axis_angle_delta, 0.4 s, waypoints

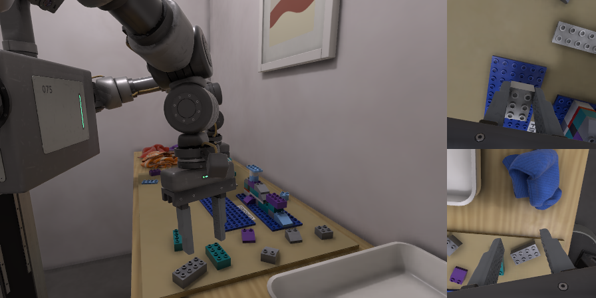R 481 -292 137, 6 -10 -99, -84 -54 0, 50. L 509 169 85, 0 0 -100, 95 32 0, 31. Base. Camera 486 -653 361, 7 98 -20, 100 -8 -1

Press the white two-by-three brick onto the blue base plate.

right position: -1.1 2.3 -1.8; rotation: -0.03 -0.05 1.00 41.2; gripper: 5.0
left position: -0.6 -0.1 -3.6; rotation: -0.21 0.68 0.70 0.7; gripper: 0.1
